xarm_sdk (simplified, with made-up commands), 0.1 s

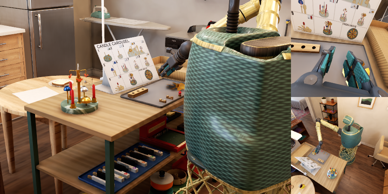R 737 -290 122, 73 4 -69, 5 -100 0, 36. Base. Camera -852 1112 708, 74 -59 -33, -62 -79 2
arm.set_servo_cartesian([736.9, -290.1, 122.4, -179.8, -46.7, 2.5])
arm.set_gripper_position(275)
base.move(0.0, 0.0, 0.0)

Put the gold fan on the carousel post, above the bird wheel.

arm.set_servo_cartesian([733.5, -339.2, 108.9, -179.7, -46.7, -1.1])
base.move(0.1, 0.0, 0.0)
